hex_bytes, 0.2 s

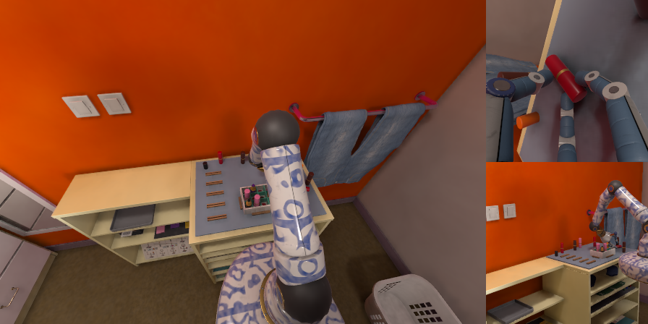R 243 673 481, 74 67 -7, -66 74 6, 30, tips 0 -28 146, 17 10 151, -18 11 151. Base. Camera 1551, 0 73 68, 100 0 0

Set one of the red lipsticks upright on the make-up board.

7FE765774800800800E57800800800800800800800800800800800800
